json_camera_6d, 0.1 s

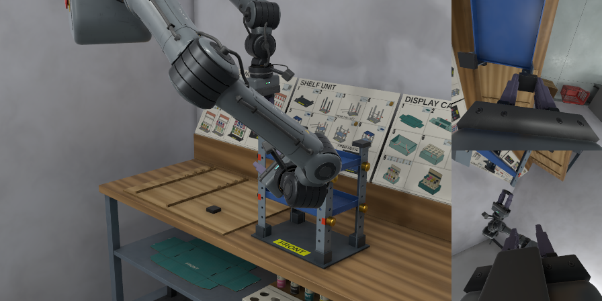R 94 22 1376, -30 -27 92, -70 72 -1, 38. L 105 -85 1686, 6 96 28, -75 23 -62, 34. Base. Camera 754, -1 -96 -28
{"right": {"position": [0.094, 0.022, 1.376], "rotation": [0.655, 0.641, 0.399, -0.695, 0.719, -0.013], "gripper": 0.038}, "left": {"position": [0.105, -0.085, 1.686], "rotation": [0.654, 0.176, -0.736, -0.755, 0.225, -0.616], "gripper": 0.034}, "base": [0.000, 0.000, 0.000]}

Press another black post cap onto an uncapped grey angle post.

{"right": {"position": [0.094, 0.022, 1.376], "rotation": [0.655, 0.641, 0.399, -0.695, 0.719, -0.013], "gripper": 0.038}, "left": {"position": [0.104, -0.077, 1.687], "rotation": [0.641, 0.122, -0.758, -0.755, 0.279, -0.594], "gripper": 0.000}, "base": [0.000, 0.000, 0.000]}
